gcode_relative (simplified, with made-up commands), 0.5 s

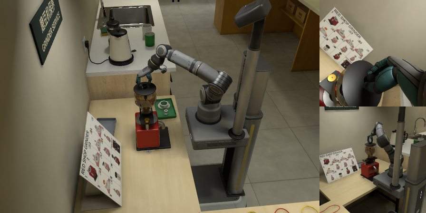R 416 1 385, 0 0 -100, 100 1 0, 18, tips 13 22 104, 20 52 106, 5 53 105. Base. Camera 433 1270 1252, -6 -78 -62, -100 8 -1

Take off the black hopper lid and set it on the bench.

G91 G1 X61.5 Y-85.4 Z0.2 A0.4 B0.0 C-10.6 S2.3
M100 (thumb) 0.0 2.0 -0.1
M100 (index) 0.1 -1.6 -0.1
M100 (middle) 0.2 -1.5 -0.3
